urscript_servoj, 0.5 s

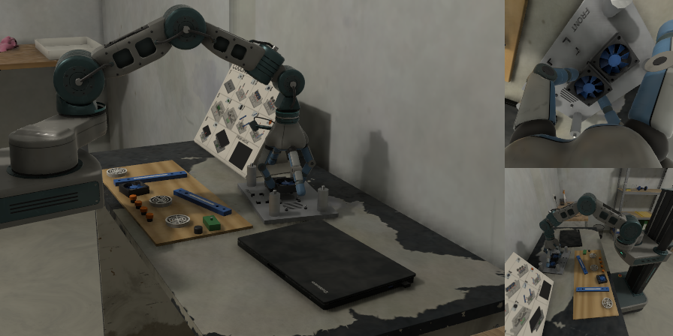R joints -41 61 58 67 0 55 -2, 651 -61 59, 0 0 -100, 95 -31 0, 56, tips 0 -37 158, 124 0 138, 0 38 158, -124 0 138. Torso joints 577. Base. Camera -310 -1392 641, 51 80 -32, 84 -54 1
servoj([-0.7161, 1.0647, 1.0139, 1.1725, 0.0043, 0.9564, -0.0407])
rq_move(167)
set_thumb([0.000, -0.037, 0.158])
set_index([0.124, 0.000, 0.138])
set_middle([0.000, 0.038, 0.158])
set_ring([-0.124, 0.000, 0.138])
set_torso([0.577])
set_base([0.000, 0.000, 0.0000])

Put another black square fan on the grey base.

servoj([-0.7108, 1.0582, 1.0410, 1.1720, 0.0038, 0.9292, -0.0391])
rq_move(190)
set_thumb([0.000, -0.032, 0.156])
set_middle([0.000, 0.029, 0.155])
set_base([0.000, 0.000, -0.0002])
